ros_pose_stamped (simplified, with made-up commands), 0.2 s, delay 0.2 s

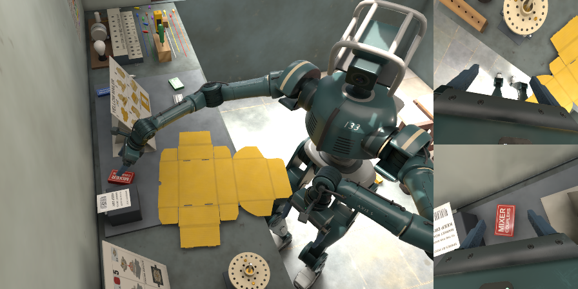R 664 -502 100, 48 -30 -83, -55 -83 -1, 90. L 410 150 223, 20 -1 -98, -1 -100 1, 110. Base. Camera 936 371 1148, -44 -51 -74, -77 64 2
right_pose: {position: {x: 0.6643, y: -0.5023, z: 0.0999}, orientation: {x: 0.915, y: -0.277, z: 0.284, w: 0.079}}
right_gripper: {position: 0.0900}
left_pose: {position: {x: 0.4100, y: 0.1497, z: 0.2228}, orientation: {x: 0.995, y: -0.005, z: 0.102, w: 0.004}}
left_gripper: {position: 0.1100}
base: {forward: 0.0000, left: 0.0000, turn_left: 0.000}

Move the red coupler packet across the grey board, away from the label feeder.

right_pose: {position: {x: 0.6740, y: -0.5037, z: 0.0444}, orientation: {x: 0.916, y: -0.273, z: 0.284, w: 0.082}}
left_pose: {position: {x: 0.4101, y: 0.1498, z: 0.2227}, orientation: {x: 0.995, y: -0.005, z: 0.102, w: 0.004}}
